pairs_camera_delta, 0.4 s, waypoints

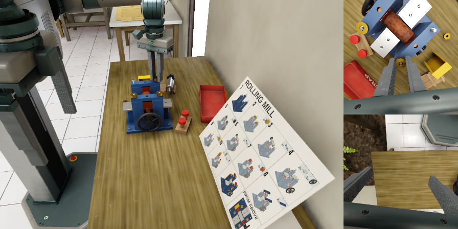R -219 29 425, 0 78 62, 2 -62 78, 128. L -60 -149 904, 0 78 62, -87 -30 38, 22. Base. Camera 1424, 0 -79 -62

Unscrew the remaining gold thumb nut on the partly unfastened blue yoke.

R: position x=+0 y=+0 z=+0 | L: position x=+1 y=-2 z=-2 rotation rx=+0.0 ry=+3.9 rz=+3.1 grip=-6 | base forward=+0 left=+0 turn_left=+0.0
